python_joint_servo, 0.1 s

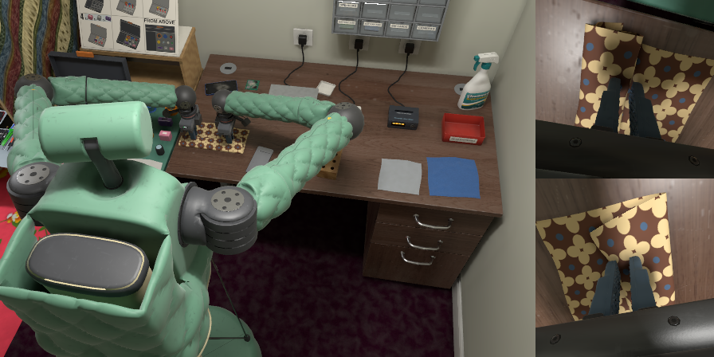R joints 76 30 -102 99 74 -73 -17, 730 -35 189, 0 0 -100, -100 0 0, 12. L joints 77 37 -104 101 75 -71 -22, 730 115 189, 0 0 -100, 100 0 0, 12. Torso joints 699. Base. Camera -483 -491 1673, 57 15 -81, 19 -98 -5
right.servo_j([1.327, 0.519, -1.779, 1.723, 1.288, -1.279, -0.305])
right.gripper.move(0.012)
left.servo_j([1.351, 0.642, -1.810, 1.767, 1.307, -1.247, -0.376])
left.gripper.move(0.012)
torso.move(0.699)
base.move(0.000, 0.000, 0.000)

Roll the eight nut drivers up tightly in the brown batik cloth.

right.servo_j([1.327, 0.516, -1.777, 1.714, 1.289, -1.278, -0.311])
left.servo_j([1.350, 0.640, -1.809, 1.762, 1.297, -1.242, -0.376])
